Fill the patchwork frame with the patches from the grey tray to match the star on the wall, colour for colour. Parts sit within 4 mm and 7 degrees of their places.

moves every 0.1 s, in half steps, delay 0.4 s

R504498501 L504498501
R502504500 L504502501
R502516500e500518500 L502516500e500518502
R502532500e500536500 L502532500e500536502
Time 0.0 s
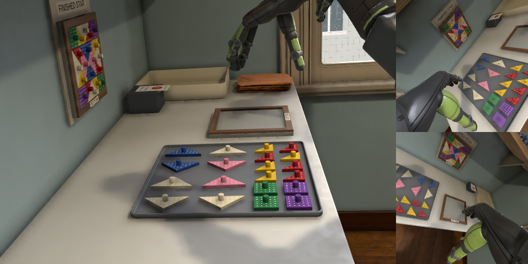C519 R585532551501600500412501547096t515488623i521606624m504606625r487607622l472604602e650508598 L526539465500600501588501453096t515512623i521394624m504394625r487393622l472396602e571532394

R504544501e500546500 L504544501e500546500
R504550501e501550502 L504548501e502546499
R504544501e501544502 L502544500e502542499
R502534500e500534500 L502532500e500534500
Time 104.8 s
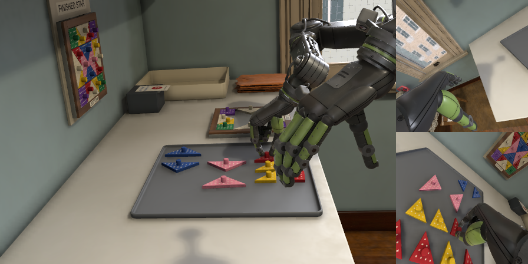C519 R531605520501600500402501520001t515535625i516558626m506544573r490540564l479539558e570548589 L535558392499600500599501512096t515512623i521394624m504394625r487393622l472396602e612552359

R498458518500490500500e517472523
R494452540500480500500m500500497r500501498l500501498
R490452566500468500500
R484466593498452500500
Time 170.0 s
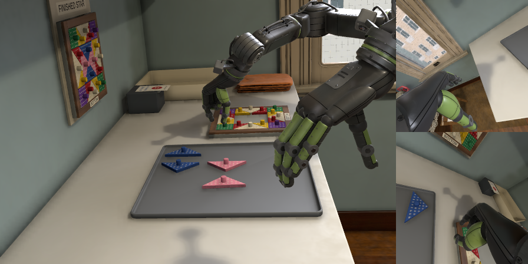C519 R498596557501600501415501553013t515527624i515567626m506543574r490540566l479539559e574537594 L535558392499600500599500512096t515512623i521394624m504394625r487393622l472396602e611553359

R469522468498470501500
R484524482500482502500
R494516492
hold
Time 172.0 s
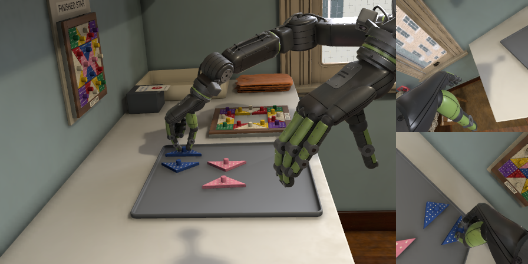C519 R478606538501600501400501494001t515533624i516556625m506543573r490540564l479539558e565543582 L535558392499600500599500512096t515512623i521394624m504394625r487393622l472396602e611553359

R525452533500524500500
R539452551502540500500m500500497r499501498l500501498e527468533
R555466571500556500500
R565482588500568500500
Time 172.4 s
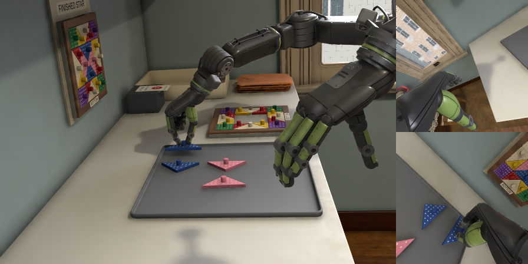C519 R479599539501600500400501498001t515534625i516557626m506543569r491540561l479540555e566541584 L535558392499600500599500512096t515512623i521394624m504394625r487393622l472396602e611553359

R570492595500574498500m500501499r500501499
R571496597500574498500
R571500597500574498500e537496534
R572502596500576498500
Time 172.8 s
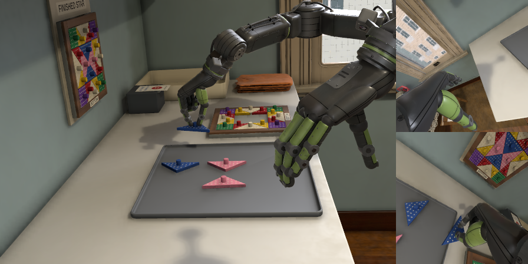C519 R488592551500600500405500530001t515534625i516556626m506544566r490541559l478541553e571536590 L535558392499600500599500512096t515512623i521394624m504394625r487393622l472396602e611553359

R572504594500576498500
R572510594500574498500
R561518581500562498500
R547524561500548498500
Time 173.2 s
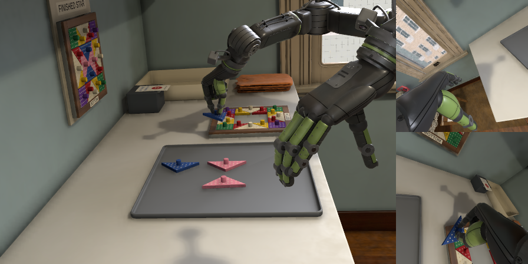C519 R505592575500600500441500581002t515534625i516556626m506545565r490542558l478541553e581536600 L535558392499600500599501512096t515512623i521394624m504394625r487393622l472396602e611553359

R531530541500532498500
R517534523500518498500
R508522508
R504506501502502500500
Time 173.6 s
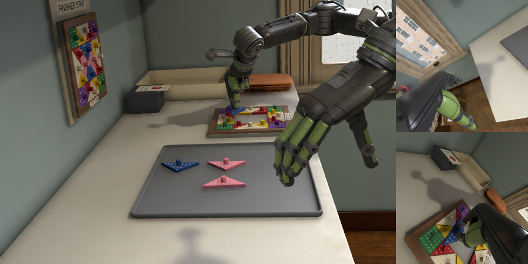C519 R517594590500600500480500598002t515534625i516556626m506545565r490542558l478541553e587538605 L535558392499600500599501512096t515512623i521394624m504394625r487393622l472396602e611553359

hold
hold
R502500500
R501502502
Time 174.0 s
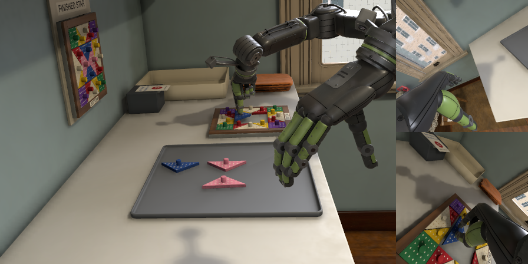C519 R520600595501600500492500600002t515534625i516556626m506545565r490542558l478541553e588540606 L535558392500600500599500512096t515512623i521394624m504394625r487393622l472396602e611553359

R501508502e497496497
R502510500
R498506500
R496504501
R498504501
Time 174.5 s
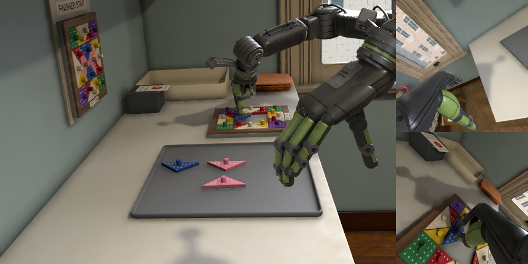C519 R520601595501600501492499600002t515534625i516556626m506545565r490542558l478541553e588540606 L535558392499600500599501512096t515512623i521394624m504394625r487393622l472396602e611553359

R500506500
hold
hold
hold
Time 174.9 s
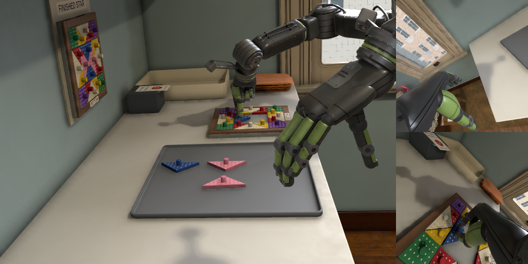C519 R520603595501600501492499600002t515534625i516556626m506545565r490542558l478541553e587540605 L535558392499600500599501512096t515512623i521394624m504394625r487393622l472396602e611553359

Rt501506498i501494498
Rt500502500i500498500
Rt500499500i500501500
Rt500497500i500503500
Rt500495500i499505500
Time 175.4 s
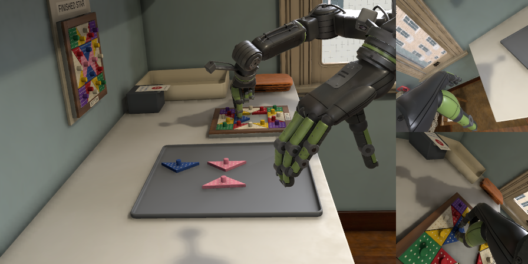C519 R520603595501600501492499600002t515533625i516557626m506545565r490542558l478541553e587540605 L535558392499600500599501512096t515512623i521394624m504394625r487393622l472396602e611553359

Rt501491500i499511499m500499503r500500502l500498502
Rt501496500i499512499m500499504l500498503
Ri499511499m500500503r500499506l500499502
Ri500502500m500500502l501500502
Ri500498501m500500502r500499505
Ri500496501m500500502r500500502l500500502
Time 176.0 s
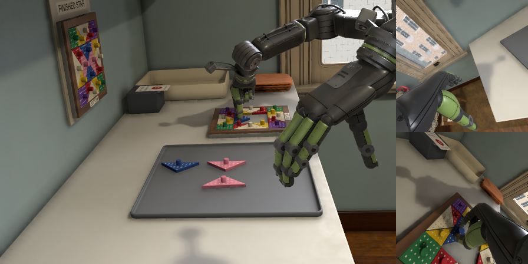C519 R519604595501600501492499600012t515527625i515564625m506544567r490542559l478540554e587540605 L535558392499600500599500512096t515512623i521394624m504394625r487393622l472396602e611553359

Ri500497500m500500502l500500502
R502498499m500500502r500500501
R502490499i500498499m500500502l500500502
R502478499498500500500m500500502
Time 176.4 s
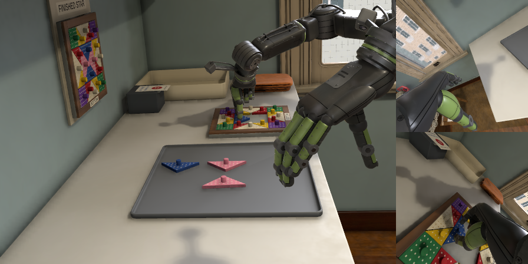C519 R520604595501600501492500600015t515527625i515570625m506544570r490540565l479540556e587540605 L535558392499600500599500512096t515512623i521394624m504394625r487393622l472396602e611553359

R501468494m500500502
R498464483500494500500l501500501
R495472462500486500500
R490484440500478500500
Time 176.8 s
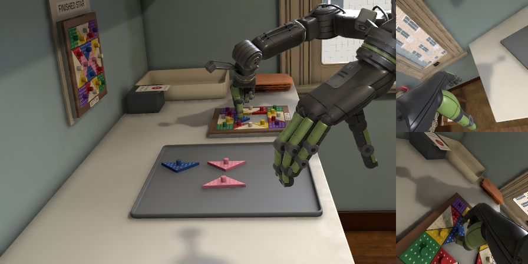C519 R520602595501600500492500600013t515527625i515567625m507543573r490540566l478539559e588540605 L535558392500600500599500512096t515512623i521394624m504394625r487393622l472396602e611553359

R484488414500468500500
R483488393500462500500e462490470
R483490385500460500500e459484465
R483490385500458502500
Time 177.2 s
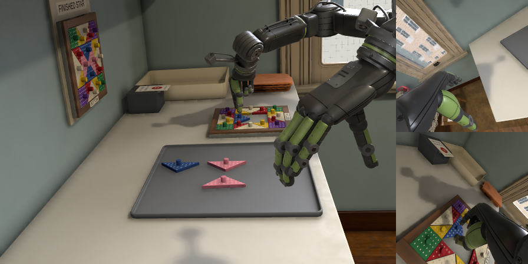C519 R518596587501600500482500598013t515527625i515567625m507543574r490540566l479539560e585538604 L535558392499600500599501512096t515512623i521394624m504394625r487393622l472396602e611553359

R482494387500458500500
R482496387500458500500
R482500389500458500500e457492448
R482504389498458500500
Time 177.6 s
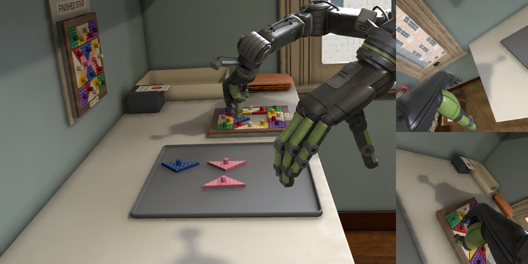C519 R514595563501600501454500589013t515527625i515567625m507543574r490540566l479539560e577536596 L535558392500600500599500512096t515512623i521394624m504394625r487393622l472396602e611553359

R482506389498460501500
R481508391500460502500
R486512406500466500500
R490516430498474500500e477504457
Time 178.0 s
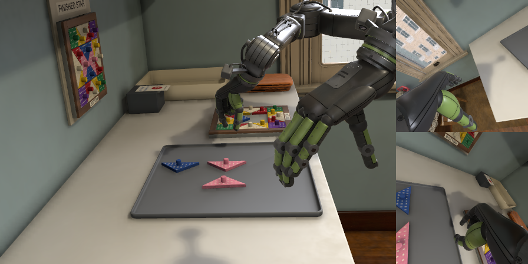C519 R509595538501600501428500569013t515527625i515567625m507543574r490540566l479539560e567535585 L535558392499600500599501512096t515512623i521394624m504394625r487393622l472396602e611553359

R494524457498482501500
R495524478500490502500
R500516492
hold
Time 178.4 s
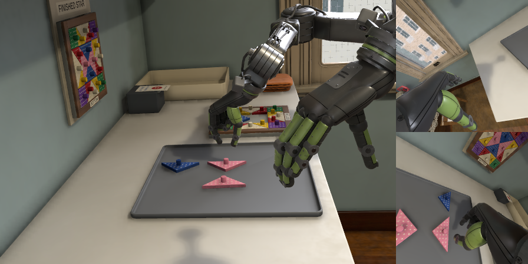C519 R506598517501600501413501548013t515527625i515567625m507543574r490540566l479539560e560537573 L535558392500600500599500512096t515512623i521394624m504394625r487393622l472396602e611553359

hold
R501498502
hold
hold
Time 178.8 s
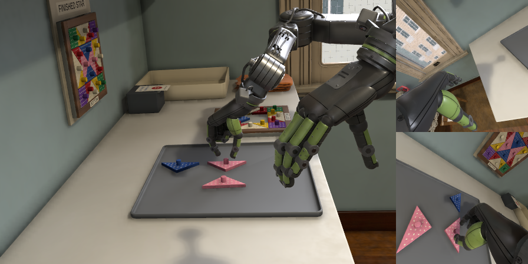C519 R505602514501600501410500544013t515527625i515567625m507543574r490540566l479539560e559538571 L535558392499600500599500512096t515512623i521394624m504394625r487393622l472396602e611553359

hold
R501498504
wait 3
R502508500t500506500i500497501
R502518500498500500500
R502518500i500495500
R501510502t500505500i501493500
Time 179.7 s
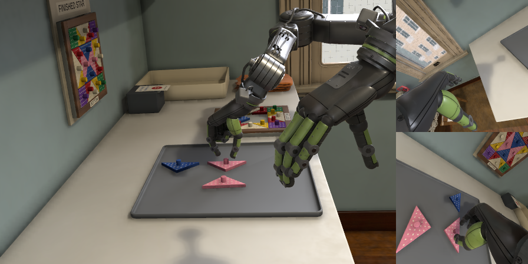C519 R505602514501600501410500545013t515527625i515567625m507543574r490540566l479539560e559539571 L535558392499600500599501512096t515512623i521394624m504394625r487393622l472396602e611553359

Rt500505500i501493500
Rt500505500i501494500
R502498500t499502499i500497499
Rt500506497i501493497m500500499r500500498l500500499
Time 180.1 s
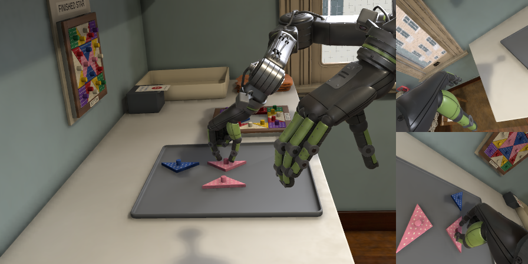C519 R505605514501600500410501545005t516532625i515562626m507543574r490540566l479539560e559541571 L535558392499600500599500512096t515512623i521394624m504394625r487393622l472396602e611553359

Rt500507497i501492497m500500497r500500497l500500497
R501494502t501508498r500500497
R501486502m500500497r500500497l500500497
R501478502m500500497r500500497
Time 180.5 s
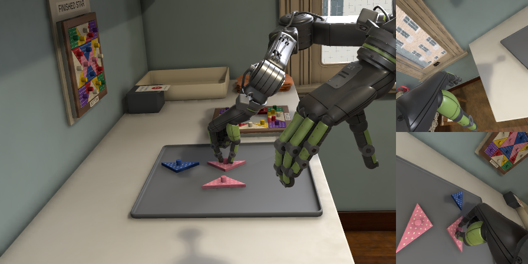C519 R505605514501600500410501545001t515535625i516559626m507543574r490540566l479539560e559541571 L535558392499600500599501512096t515512623i521394624m504394625r487393622l472396602e611553359

R504468507m500500497r500500497l501501498
R506458518m500500497r500500497l501501498
R512452542e520472536
R518454568m500500497r500501498l500501498e536472562
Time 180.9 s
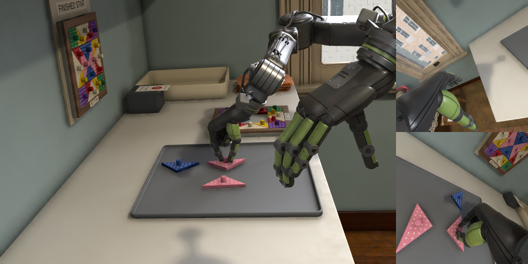C519 R505604514501600500410501545001t515535624i516558626m507544571r490540562l479540556e559540571 L535558392499600500599500512096t515512623i521394624m504394625r487393622l472396602e611553359

R526466597e552486581
R533480617e570496593
R536490624
R534492623
